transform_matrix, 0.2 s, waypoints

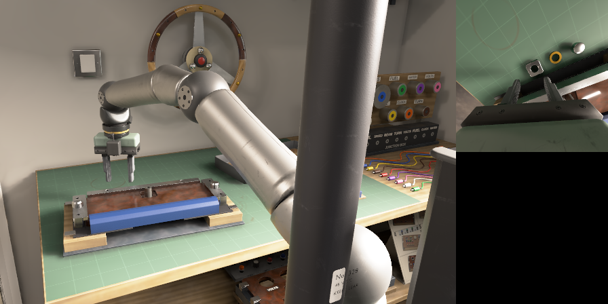R 711 180 921, 0 0 -100, -43 -90 0, 50. Base. Camera -287 352 1333, 84 -43 -32, -44 -90 2
matrix: 0.902 -0.433 -0.004 0.711 -0.433 -0.902 0.002 0.180 -0.004 0.000 -1.000 0.921; gripper: 0.050
base: 0.000 0.000 0.000

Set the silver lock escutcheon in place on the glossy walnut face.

matrix: 0.991 -0.131 0.004 0.721 -0.131 -0.991 0.001 0.170 0.004 -0.001 -1.000 0.895
